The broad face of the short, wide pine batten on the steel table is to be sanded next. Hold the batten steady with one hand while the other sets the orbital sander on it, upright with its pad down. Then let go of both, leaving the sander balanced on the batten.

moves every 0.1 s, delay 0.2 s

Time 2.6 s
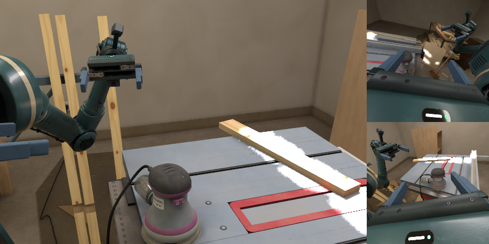C522 R443559376570523568571493430110e387610302 L461560444515517403401501485110e419618506

hold
R503502502499499501500 L507503506
R509504504497497502500 L518508514501499500500
R515506507495496503500 L530514523501497501500
R519508509494495504500 L538518529502496501500
R521510510494494505500 L541520532502495502500
R523511510493493505500 L542520532503494502500
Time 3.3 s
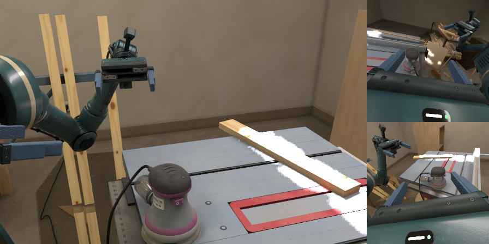C522 R447561378566529569574492433110e389608302 L470565451517518403402500482110e419618506

R523511511493493505500 L543520533504492502500
R523511511493493505500 L544520534504491502500
R523511511493493505500 L543520533504491502500
R524511510492493506500 L543521533505490503500
R524511510492493506500 L544521534505488504500
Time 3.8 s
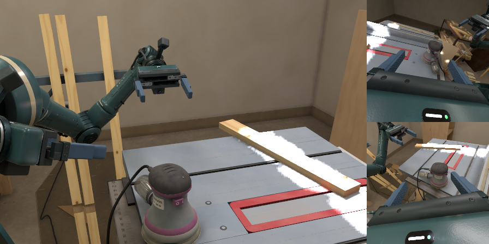C522 R460567384554543572582492444110e398601306 L493575469528524407404498471110e423614509

R523510510493493505500 L544521535506487504500
R523510510493493505500 L545521535506486504500
R524511510492493505500 L545521535507486504500
R523511510492493505500 L544521535507485504500
R523510510493493505500 L544521536508483504500
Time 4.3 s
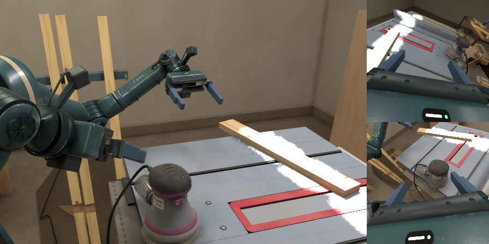C522 R473573389539558571590494456110e408592313 L516587487544535418413495451110e428605512

R522510510493494505500 L543521535508482505500
R521509509494494505500 L543520534508482505500
R518508508494495504500 L540518532508483504500
R516507507495495503500 L536516530507484504500
R514506506495496503500 L530514526506486504500
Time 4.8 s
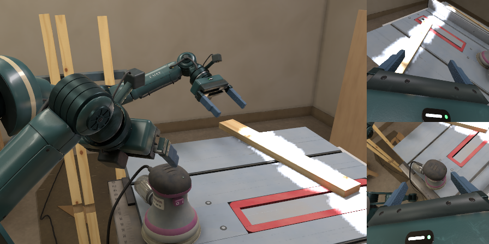C522 R485578394524570567595498468110e416581324 L538598505561550439431496428110e435594515

R513506504496497503500 L523511521505488503500
R508504503498498502500 L515506513504492502500
L507502506
hold
R500499500
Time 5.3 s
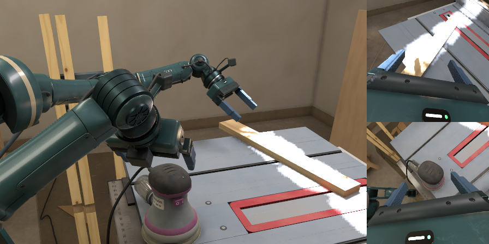C522 R491581396517575564597501474110e420573333 L550604515568559456446500416110e442584514

hold
R503507504500499500500 L503507496
R506518510499498500500 L507518492501501501500
R508527516499497500500 L512528489501502502500
R508531520500497499500 L517531487501502502500
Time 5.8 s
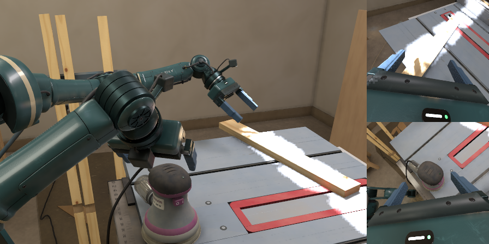C522 R492583397517575564597500475110e421574334 L551606514568559457446500416110e443584514

R507531522 L519530485
R506528522 L520526486
R504522519 L517520489
R503517515 L514514491
R501510509500500500500 L508509495
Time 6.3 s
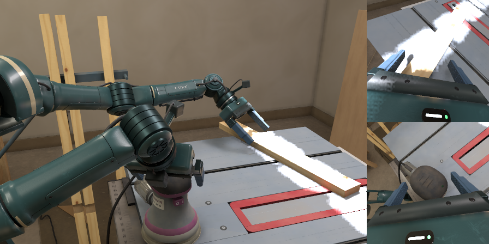C522 R495598408515576564598499478110e422578342 L560621507565561456444499417110e453588504

L503504498
R500500501
R500500500500500500460 L500499501500500500460
R500500500500500500460 L500499500500500500460
R500500500500500500460 L500500500500500500460
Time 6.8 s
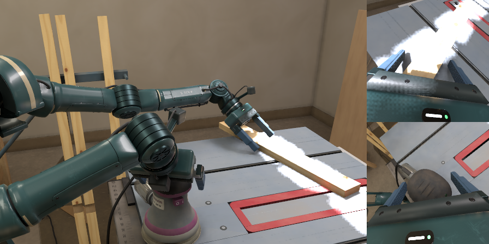C522 R496602411515576564597499478110e422579346 L563625505565561456444500417110e458588499

R500500500500500500460 L500500501500500500460
R500500500500500500460 L500500500500500500460
R500500500500500500490 L500501500500500500460
R501500500500500500490 L500502500500499500490
R501500500500500500490 L501502500500499500490
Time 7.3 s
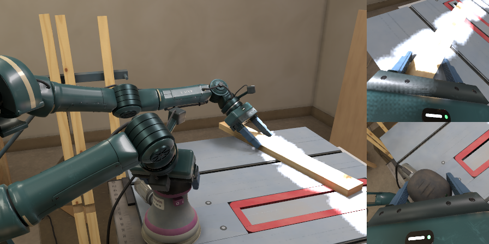C522 R496602411515576564597499478090e422579346 L562624505565561455444500417071e458588499

L501501500500499500490
R500500500500500500500 L500500500500500500460
L500500500500500500490
L501500501500499500490
L501500501501499500490
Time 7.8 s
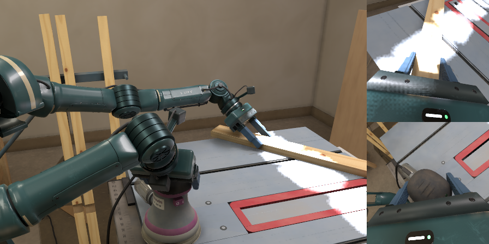C522 R496602411515576564598499478089e422579346 L562624505566561456444500417060e458588499

L501500500501500500490
hold
L500500500
hold
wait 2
R500492500
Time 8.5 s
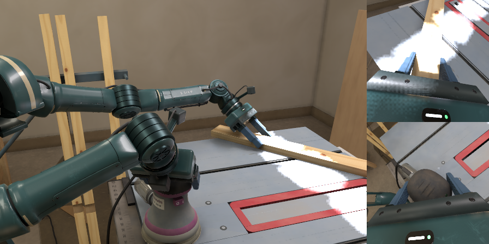C522 R496602411515576564598499478089e422579346 L563624505566561456444500417060e458588499

R501484500
R503473500
R504468499
R505468497e503469504
R507475497500500500500e501464503 Le500501500
R505484497e501473503
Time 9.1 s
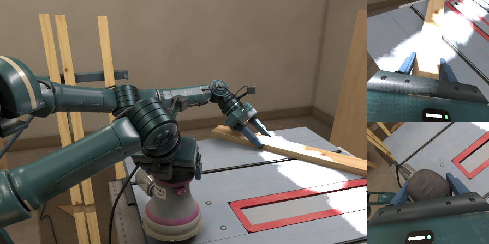C522 R497594411515576563598500478089e422573348 L563624505566561456444500417060e458588499

R502493497e500490501
Re500496499
hold
hold
hold
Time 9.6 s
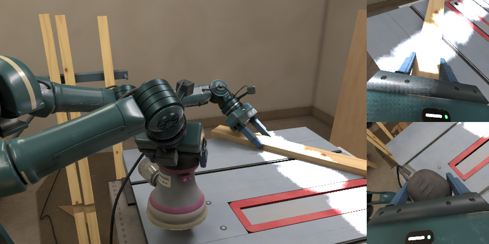C522 R500588410515576563598499478089e423564349 L563624505566561456444500417060e458588499

hold
R498495499
hold
R499496499
hold
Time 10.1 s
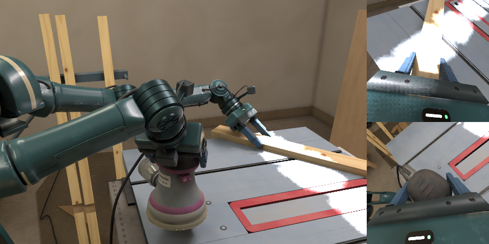C522 R499588410515576563597499478089e423564349 L563624505566561456444500417060e458588499

hold
L492500494500503500500
L484500486500506500500
L476500477500510500500
L470500471500512500500
L465500467500514500500
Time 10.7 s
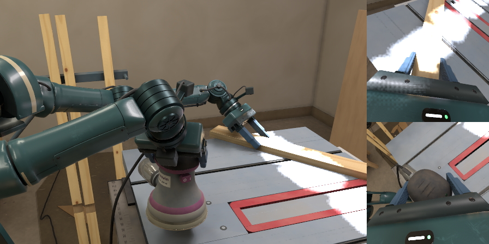C522 R500588410515576563598499478089e423564349 L560624502564561453441500419060e454590502

L463500466500515500500e473505518
R500496499500503501500 L462500465500515500500e476507513
R502496498500505501500 L462500465500515500500e478508510
R504496497500508500500 L461500466500515500500e481508508
R506496497501510500500 L462500466500516500500e483509505
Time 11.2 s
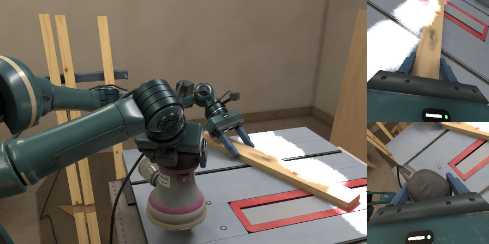C522 R500588410515576563597500476089e423564349 L543624486551561439423500436060e439593513

R507496497501511500500 L462500466500516500500
R508497496500512500500 L462500467500515500500
R507497497500512500500 L462500468500515500500
R507497497500512500500 L462500468500515500500
R506499496500511500500 L465500470500514500500
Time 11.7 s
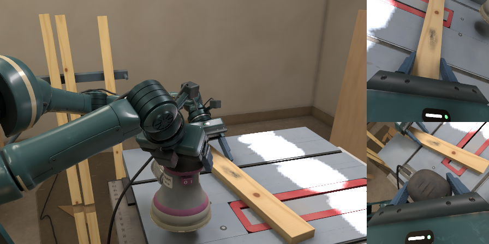C522 R503589409526576560591500460089e423565345 L523624469533561428409500459060e430598516

R506499496500510500500 L468500473500513500500
R504500497500509500500 L473499478500511500500
R504500498500507500500 L477499481500509500500
R502503498501505500500 L482499485500507500500
R501504498500504500500 L487499489500505500500
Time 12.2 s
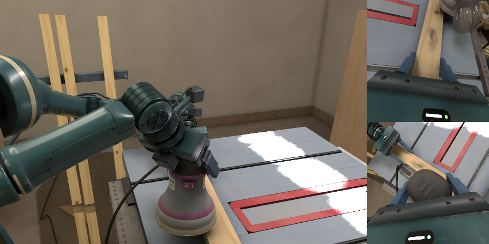C522 R507590407537576554582500443089e422566342 L506624454515561422402500481060e425601516

R500502499 L492499494499503500500
hold
hold
hold
hold
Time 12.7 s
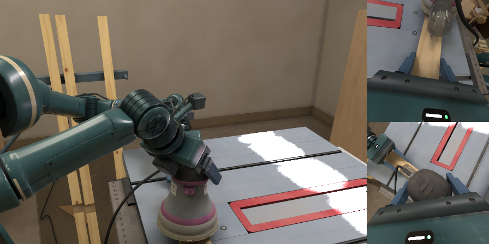C522 R508593407540576552579500439089e422567342 L500624449508562422401500489060e425601516

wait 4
R503501499501500499500
R506505499501500498500
R504506500
R501503500
R499503500500501500500
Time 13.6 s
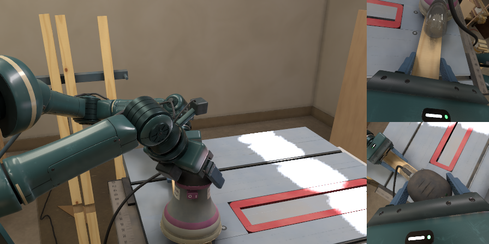C522 R510595407541574552579499439089e422568343 L500624449508562422401500489060e425601516

R499505500
hold
R500505501
hold
hold
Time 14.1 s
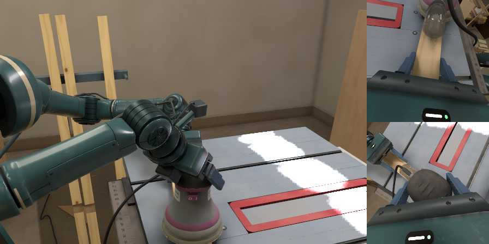C522 R510596406542574553579499439089e422569342 L500624449509562422401500489060e425601516

hold
hold
R500497500500500500500
hold
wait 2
R499496499
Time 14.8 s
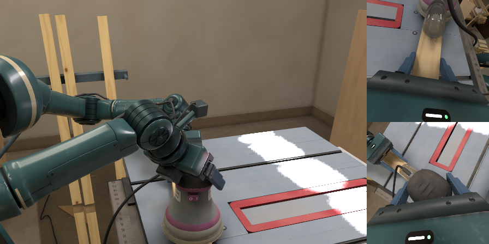C522 R510596406541574553579500439089e422569342 L500624449509562422401500489060e425601516

hold
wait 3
R499499500500500500521
hold
hold
R500503499
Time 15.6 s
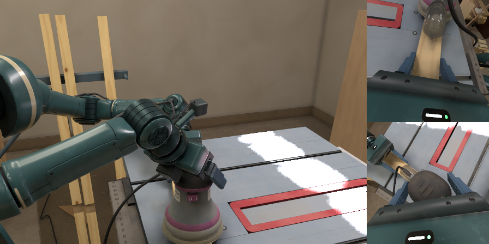C522 R510595407542573554579500439099e422569342 L500624449509562422401500489060e425601516

hold
hold
R497499498499500500500
R494495493
R490486486
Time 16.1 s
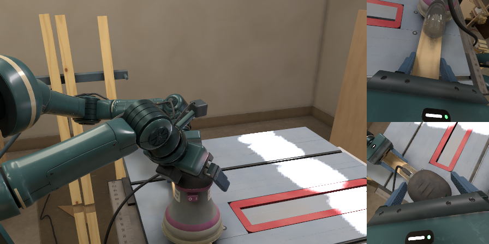C522 R510596406542574553579500439110e422569342 L500624449509562422401500489060e425601516

R485475480
R483465478499500500500
R484461479
R486461482
R488464485
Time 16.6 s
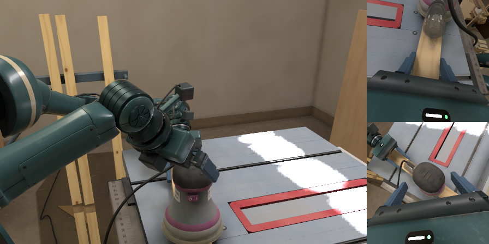C522 R503584398542574552579498439110e420565331 L500624449509562422401500489060e425601516

R490468487
R492474490
R495483493
hold
hold
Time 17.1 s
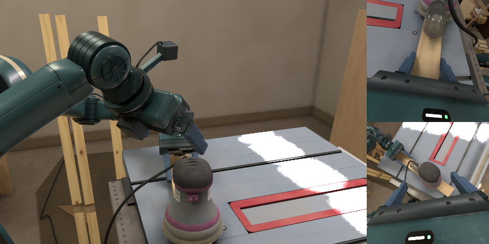C522 R497567391542574552579499439110e417557324 L500624449509562422401500489060e425601516

R500500500
hold
L501498501
L504498504499499500500
L508498508499497500500
L512498512499494500500
L516498515500492500500
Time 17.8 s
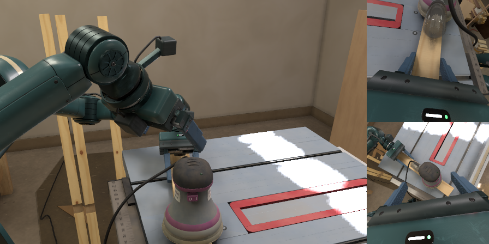C522 R497566391541574552579499439110e417556324 L500624450508562422401500489060e425601516

L520498518500490499500
L523498521500488499500
L524499522500488499500
L525499523500488499500
L525499523500488499500
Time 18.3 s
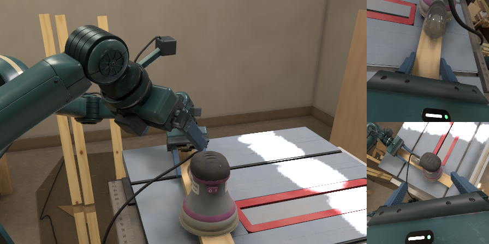C522 R497566391542574552579499439110e417556324 L507624457515561422402500481060e426600516

L526499524500487499500
L525499524500488499500
L525499524500488499500
L525499523500488499500
L525499524500487499500
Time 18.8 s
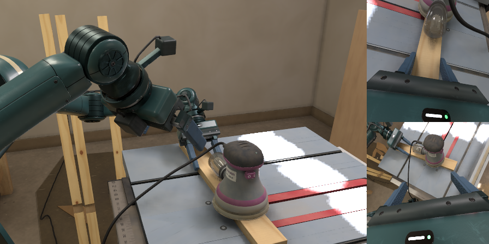C522 R497566391542574552579499439110e417556324 L518624468527561426406500466060e429598516

L525499525500487499500
L525499525500488499500
L525499525500488499500
L525499524500488499500
L525498525500488499500
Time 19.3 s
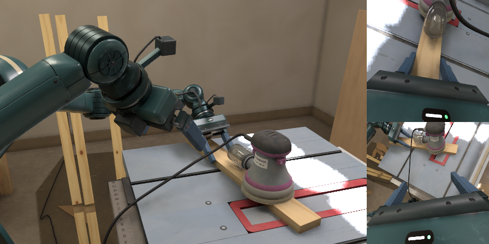C522 R497566391542574552579499439110e417556324 L530624479538561431413500451060e434596515

L524498524500488499500
L523499524500488499500
L522499522500489499500
L520499521499490499500
L519499519499490499500
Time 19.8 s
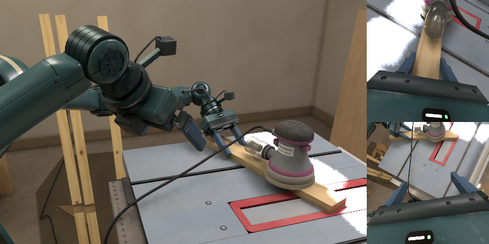C522 R497566391542574552579499439110e417556324 L540624490549561438421500439060e439592513

L517499517500491499500
L514499515500492499500
L512499513500493499500
L511498512500493499500
L509498510
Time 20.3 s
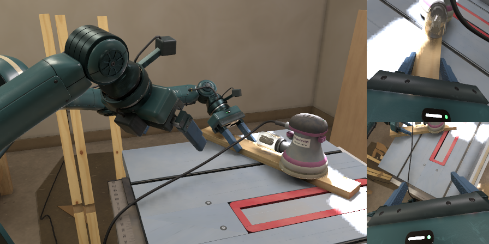C522 R497566391542574552579499439110e417556324 L548624497555561443428500431060e445591510

L507498508500495499500
hold
hold
hold
hold
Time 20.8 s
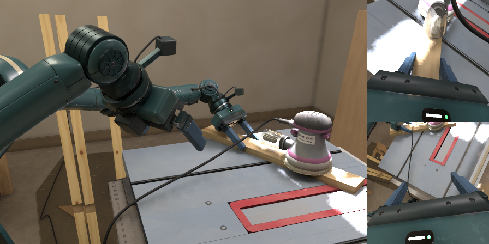C522 R497566391542574552579499439110e417556324 L550624500557561445430500428060e448590508

hold
hold
hold
hold
hold
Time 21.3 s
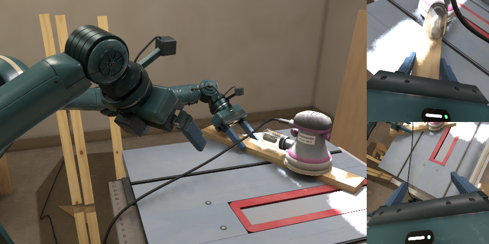C522 R497566391542574552579499439110e417556324 L550624500557561445430500428060e448590508

hold
hold
L500500500500500500500
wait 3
L500500500500500500531
hold
hold
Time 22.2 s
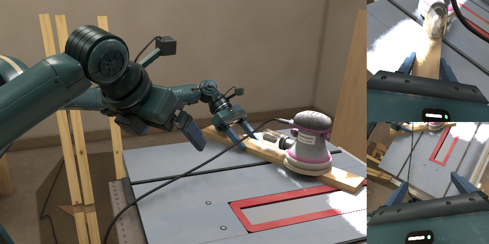C522 R497566391542574552579499439110e417556324 L551624500557561445430500428060e448590508

hold
hold
hold
L499499501
L496492507500497499500
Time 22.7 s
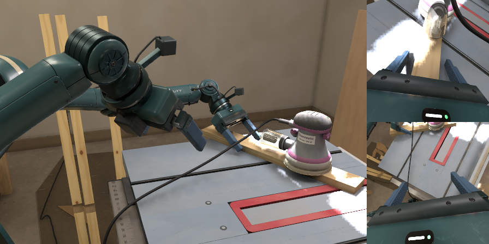C522 R497566391542574552579499439110e417556324 L551624500557561445430500428091e448590508

L491483514500496499500
L484476519
L479471520
L476469520
L476469520
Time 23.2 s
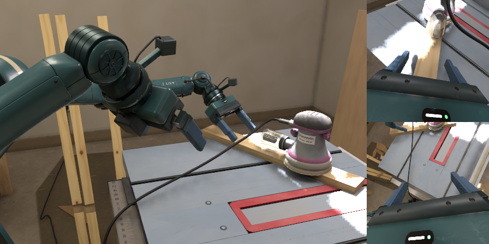C522 R497566391542574553579499439110e417556324 L546617507559561447433501426091e442587513

L478472520
L480475518
L483480515
L486484512
L492491507
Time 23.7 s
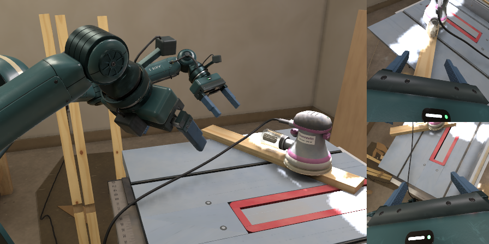C522 R497566391541574553579499439110e417556324 L534602517559560447433501426091e434585519

hold
hold
L500500500
hold
hold
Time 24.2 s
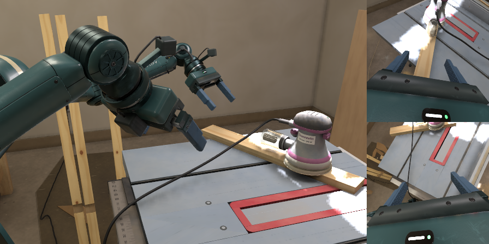C522 R497566391542574552579499439110e417556324 L531598519559561447433500426091e433585519

hold
hold
hold
hold
hold
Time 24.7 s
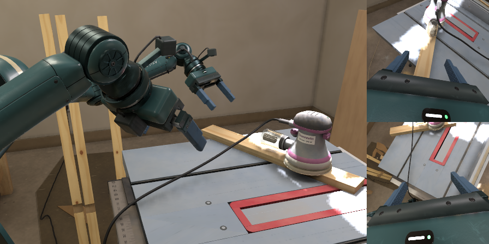C522 R497566391542574552579499439110e417556324 L531598519559561447433500426091e433585519

done
